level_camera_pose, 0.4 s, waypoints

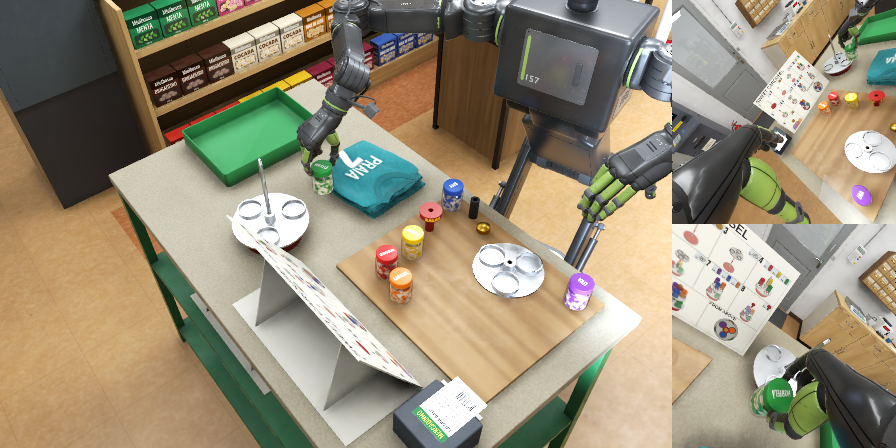R -88 953 1086, 0 100 -1, -84 -1 -54, 28, tips 16 17 124, 15 74 125, 6 45 63, -10 43 55, -22 42 51. L 428 753 743, 0 100 0, 98 -1 21, 96, tips 15 12 123, 21 -106 124, 4 -106 125, -13 -107 122, -28 -104 102. Base. Camera 1955, -4 73 69, 100 6 0
R478738522500600499416499446028t500500500i500500500m500500500r500500500l500500500 L607688436500600500598499521096t500500500i500500500m500500500r500500500l500500500 B500500500

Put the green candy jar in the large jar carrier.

R457740533500600499413499450013t501515497i502486497l501499501 L607688436501600500598499522096
